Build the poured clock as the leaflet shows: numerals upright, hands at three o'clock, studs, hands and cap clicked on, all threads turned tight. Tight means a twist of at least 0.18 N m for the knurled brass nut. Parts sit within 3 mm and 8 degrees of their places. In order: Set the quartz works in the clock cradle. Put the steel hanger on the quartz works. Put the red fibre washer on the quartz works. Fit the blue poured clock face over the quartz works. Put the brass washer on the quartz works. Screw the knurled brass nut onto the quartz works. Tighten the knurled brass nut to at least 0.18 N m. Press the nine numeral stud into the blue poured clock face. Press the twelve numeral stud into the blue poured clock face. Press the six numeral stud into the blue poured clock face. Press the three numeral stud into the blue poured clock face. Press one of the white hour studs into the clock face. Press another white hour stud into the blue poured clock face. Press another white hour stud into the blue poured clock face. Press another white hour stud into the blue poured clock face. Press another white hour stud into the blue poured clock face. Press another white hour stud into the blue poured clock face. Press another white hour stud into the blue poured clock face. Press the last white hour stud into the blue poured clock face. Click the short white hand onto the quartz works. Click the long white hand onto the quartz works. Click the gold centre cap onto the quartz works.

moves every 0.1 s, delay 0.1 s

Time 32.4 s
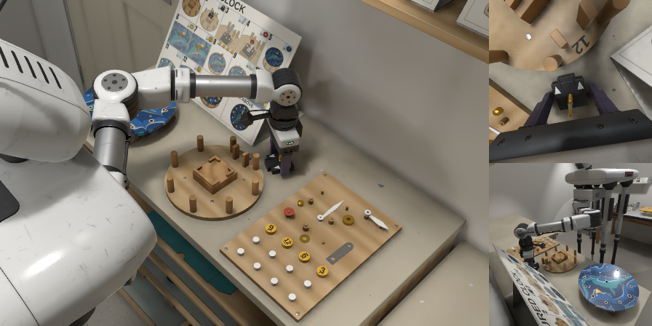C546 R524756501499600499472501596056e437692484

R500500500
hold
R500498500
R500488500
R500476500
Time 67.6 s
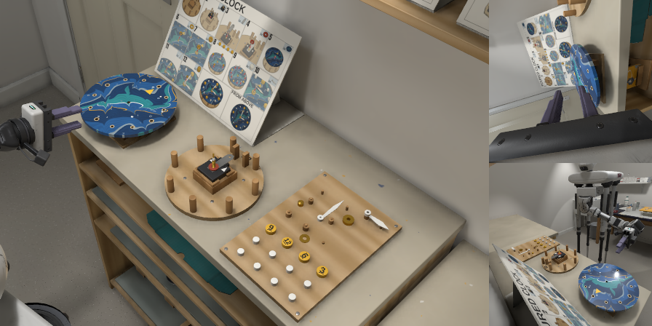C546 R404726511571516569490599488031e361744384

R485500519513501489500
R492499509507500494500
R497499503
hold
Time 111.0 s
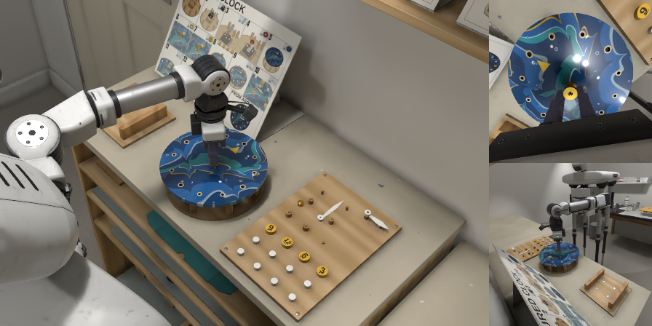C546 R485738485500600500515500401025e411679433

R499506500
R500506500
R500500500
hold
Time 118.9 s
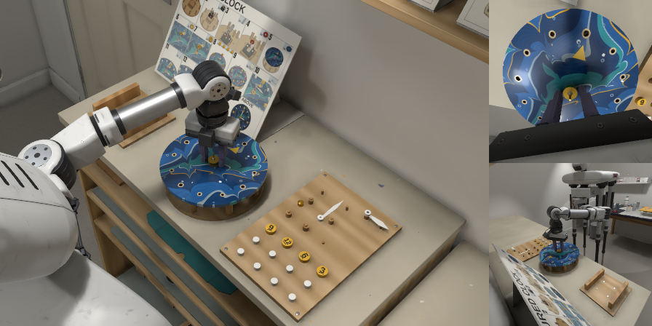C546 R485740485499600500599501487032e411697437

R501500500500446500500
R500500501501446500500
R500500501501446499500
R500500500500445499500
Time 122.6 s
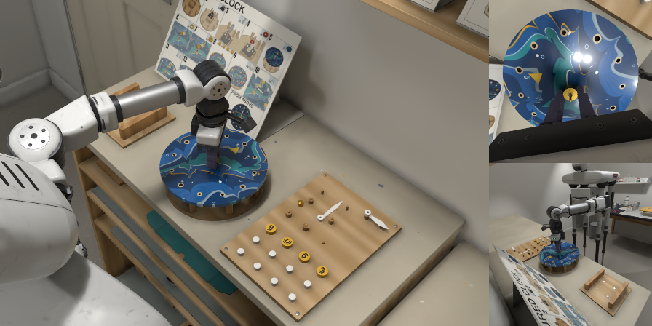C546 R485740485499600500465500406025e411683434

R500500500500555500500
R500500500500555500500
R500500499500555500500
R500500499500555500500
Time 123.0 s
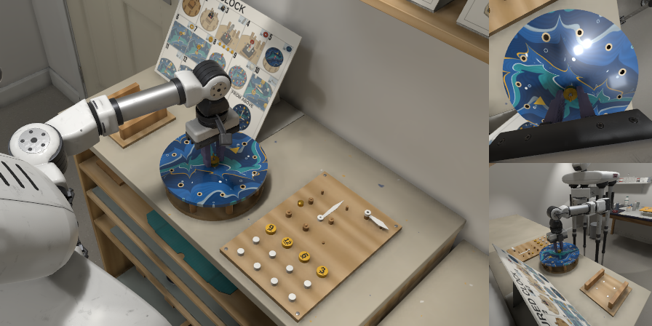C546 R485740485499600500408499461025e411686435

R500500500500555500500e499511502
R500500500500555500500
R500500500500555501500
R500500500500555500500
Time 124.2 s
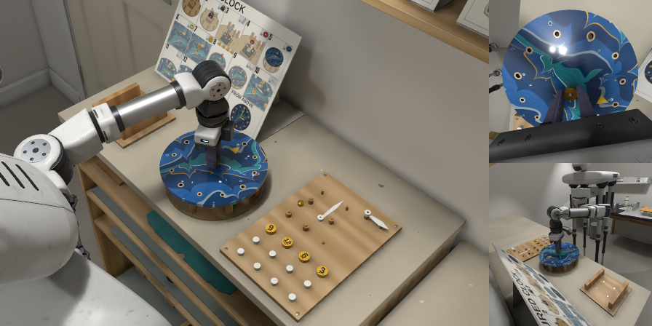C546 R485740485500600500544500590025e410695437

R500500500500555501500
R500500500500555501500e502508502
R500500500500555500500
R500500500500555500500
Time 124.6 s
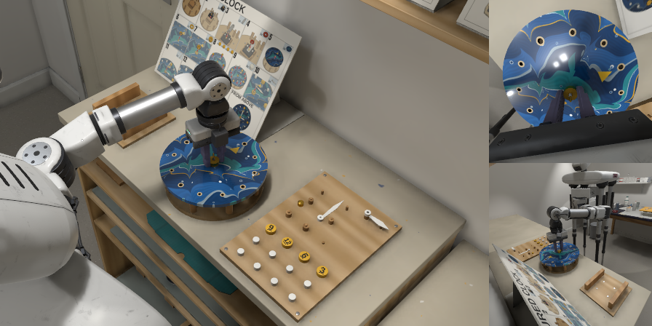C546 R485740485499600500596501529025e411697437

R500500500500555500500
R500500500500555501500
R500500500500555501500
R500500500500551500500
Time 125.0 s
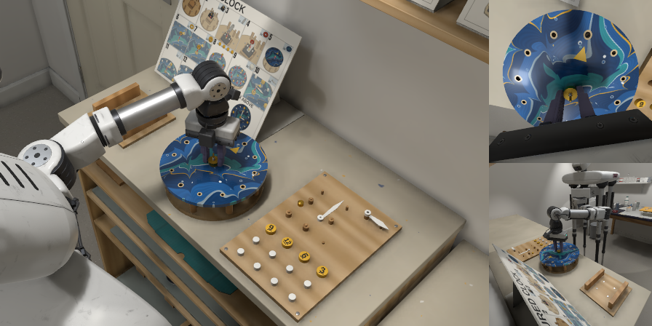C546 R485740485499600500587501451025e411698437

R500500500500532500500
R500500499500512500500
hold
hold
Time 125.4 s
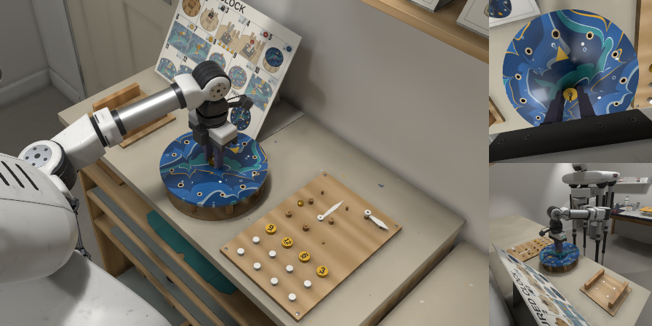C546 R485740485499600500569501428025e411699437

R500500500500500500510
R500500500500500500507
hold
hold
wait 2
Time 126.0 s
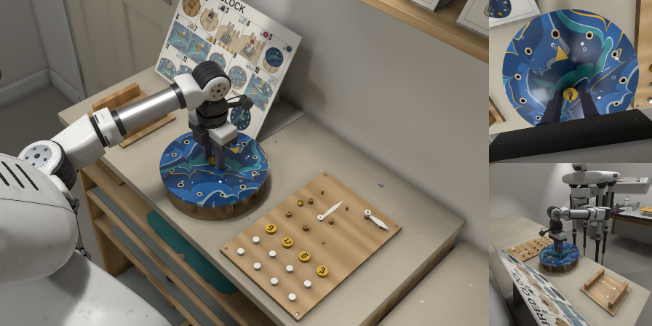C546 R485740485499600500569501428032e411699437

R500500500500496500500
R500500500500478500500
R500500500500457500500
R500500500500447500500
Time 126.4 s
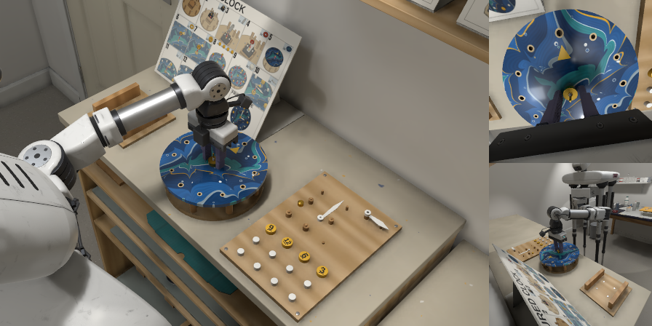C546 R485740485499600500583501445032e411698437

R500500500500445500500
R500500500500445500500e500501500
R500500500500445500500
R500500500500446499500
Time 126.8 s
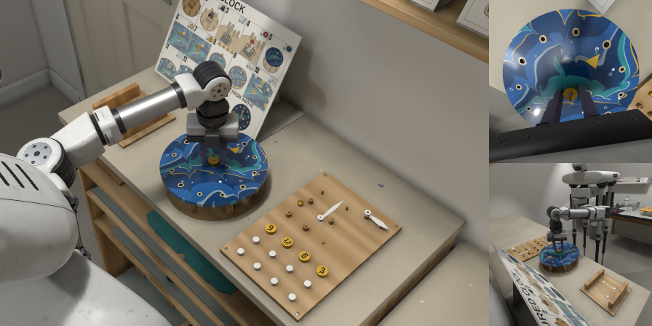C546 R485740485499600500597501523032e411697437

R500500500500446499500
R500500500500445500500
R500500500500445500500
R500500500500445500500
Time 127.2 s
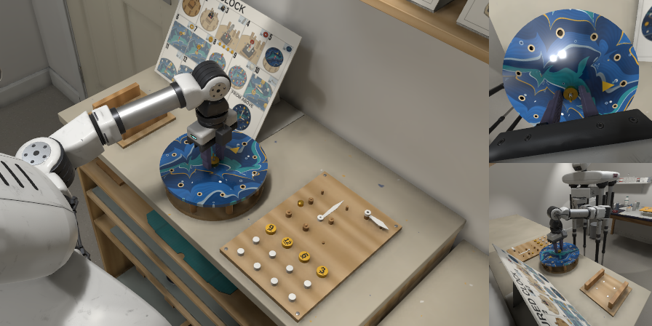C546 R485741485499600500551501586032e411695437

R500500500500445500500
R500500500501445500500
R500500500501445500500
R500500500500445500500
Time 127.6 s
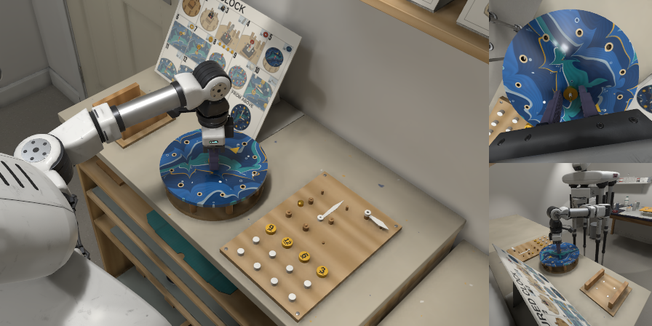C546 R485741485499600500472500596032e411693436

R500500500500445499500
R500500500500445499500
R500500500500445500500
R500500500500446500500
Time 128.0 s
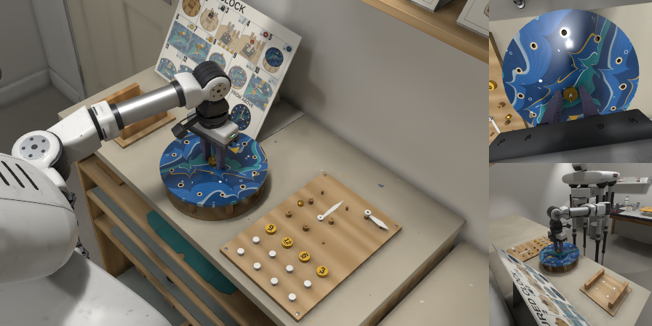C546 R485741485499600500411500545032e411690436

R500500500500446500500
R500500500500445500500e500496499
R500500500500445500500
R500500500500445500500
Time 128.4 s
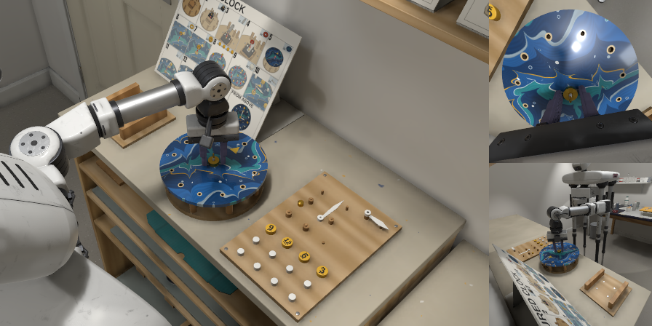C546 R485741485499600500406499467032e411688435

R500499500500445500500
R500499500500445500500
R500500500500445500500
R500500501500445500500
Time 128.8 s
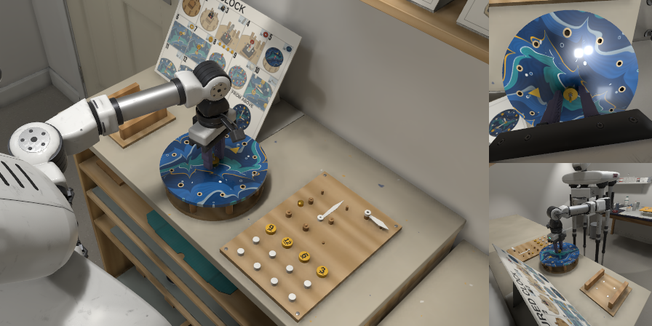C546 R485740485499600500459499409032e411683434

R500500500500449500500
R500500500500468500500
R500500500500488500500
R500500500
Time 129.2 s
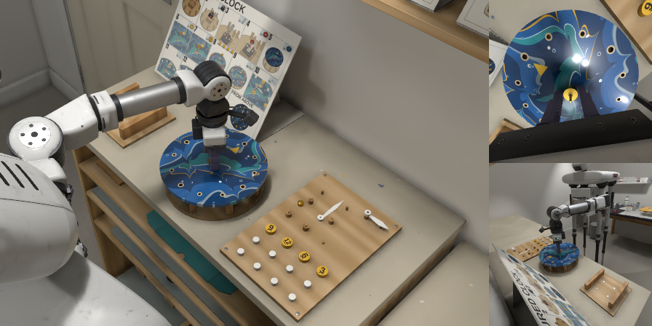C546 R485741485499600500517500401032e412681434

R500500500500501500482
hold
hold
hold
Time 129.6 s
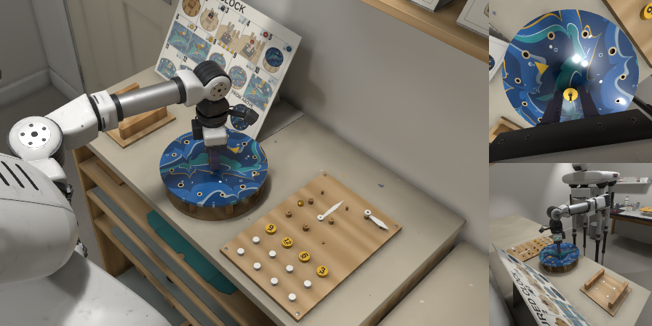C546 R485741485499600500517500401024e412681434

hold
hold
R500500500500503500500
R500500500500522500500
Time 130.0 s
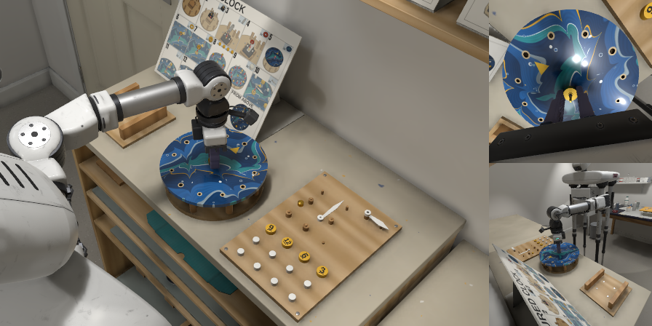C546 R485741485499600500515500401023e412681434

R500500500500543500500e498510502
R500500500500553500500
R500500500500554500500
R500500500500555500500
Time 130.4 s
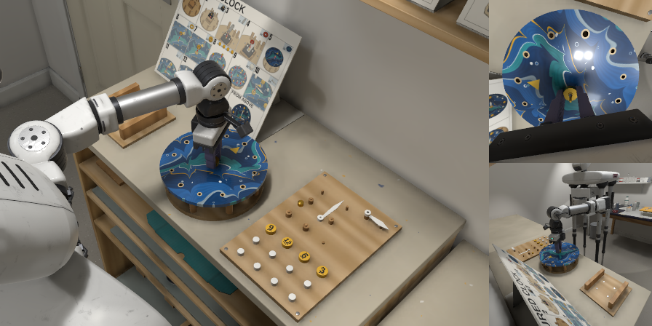C546 R485741485499600500448499415023e411685435

R500500500500555500500
R500500500500555500500
R500500500500555500500
R500500500500555500500e499511502
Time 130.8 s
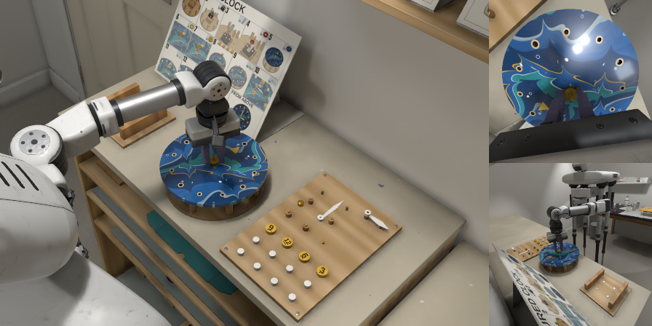C546 R485741485499600500402499480023e411688435

R500500500500555500500
R500500500500555500500
R500500500500555500500
R500500500500555500500
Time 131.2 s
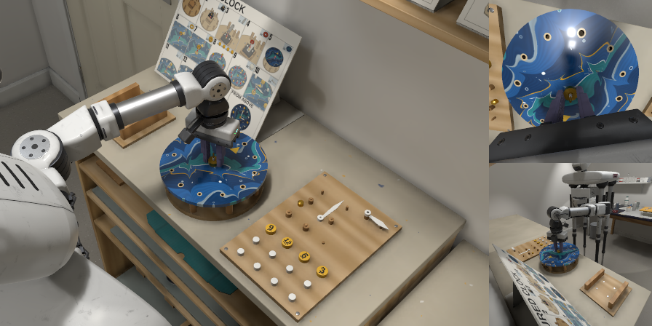C546 R485741485499600500418500557023e411692436

R500500500500555500500
R500500500500555500500
R500500499500555500500
R500500499500555500500
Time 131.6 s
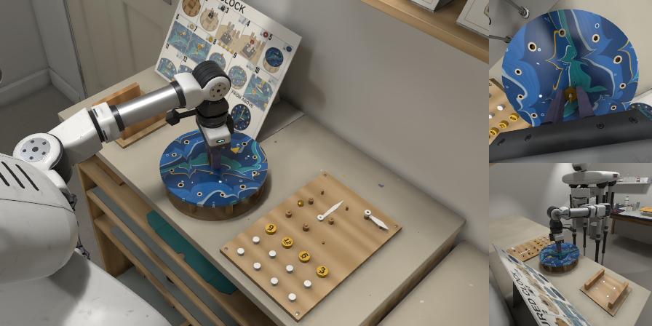C546 R485741485499600500485500599023e410694436

R500500500500555500500
R500500500500555501500
R500500499500555501500
R500500499500555500500
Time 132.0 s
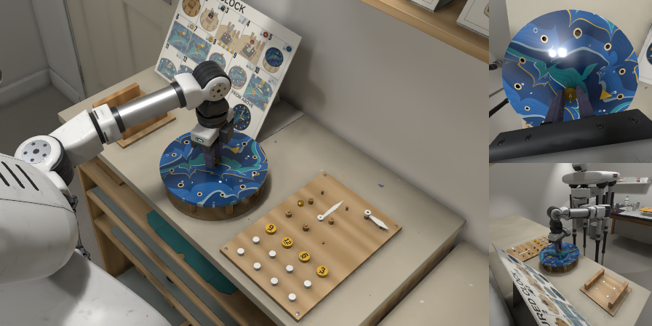C546 R485741485499600500562501579023e411695437

R500501499500555500500
R500501499500555500500e500507501
R500501499500555501500
R500501499499555501500
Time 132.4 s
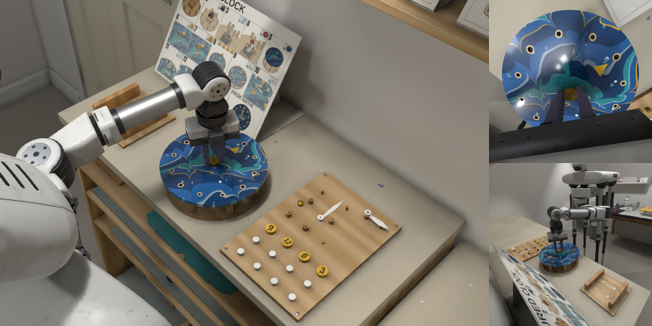C546 R485741485499600500600501509023e411697437

R500501499499555500500
R500501499500555500500
R500500500500551501500
R500501500500532501500
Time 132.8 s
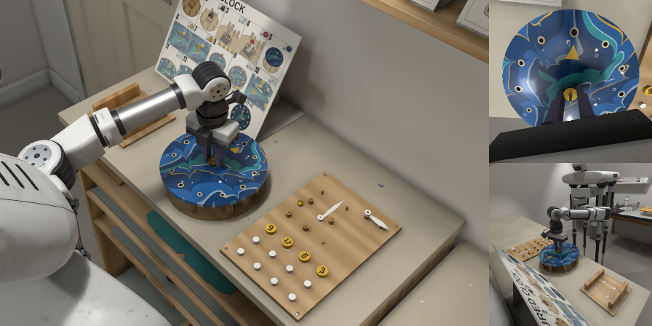C546 R485741485499600500576501435023e411698437

R500500500500512500500
hold
hold
R500500500500500500510
R500500500500500500509
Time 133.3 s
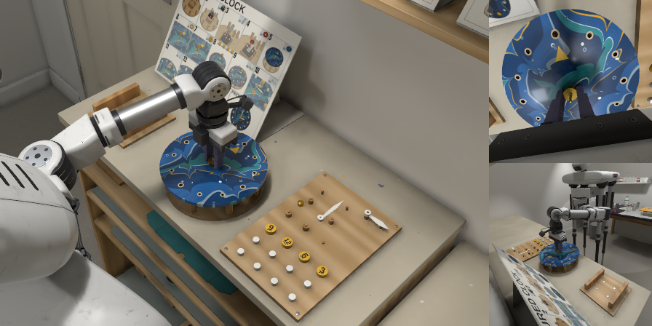C546 R485741485499600500569500428023e411699437

hold
hold
R500500500500496500500
R500500500500477500500
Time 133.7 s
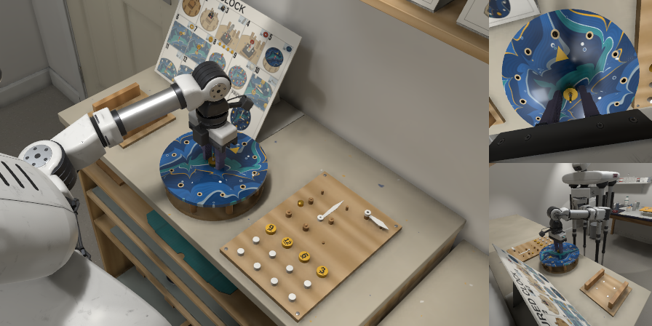C546 R485741485499600500570500428032e411699437

R500500500500457500500
R500500500500447500500e500500500
R500500500500445500500
R500500500500445500500
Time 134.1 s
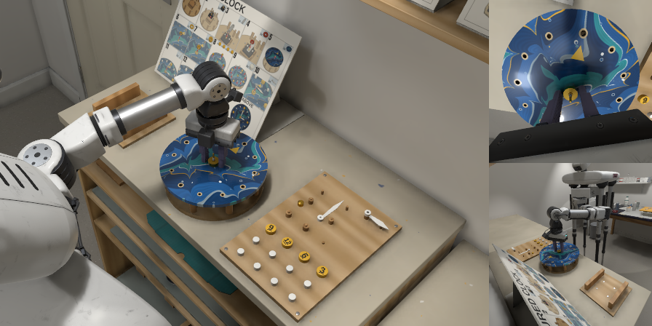C546 R485741485499600500598501482032e411698437

R500500500500445500500
R500500500500445500500
R500500500500445500500
R500500500501445500500
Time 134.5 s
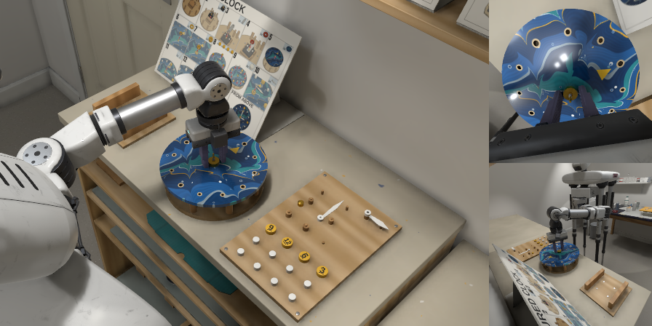C546 R485741485499600499580501559032e411696437

R500500500501445500500
R500500500500446499500
R500500500500446499500e500499500
R500500500500445500500
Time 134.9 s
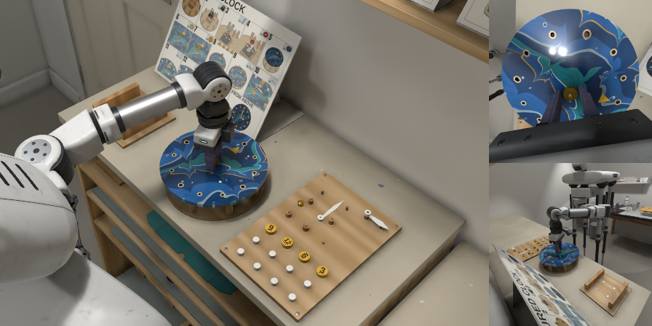C546 R485741485499600500513500599032e411694437

R500500500500445500500
R500500500500445500500
R500500500500445500500
R500500500501445500500
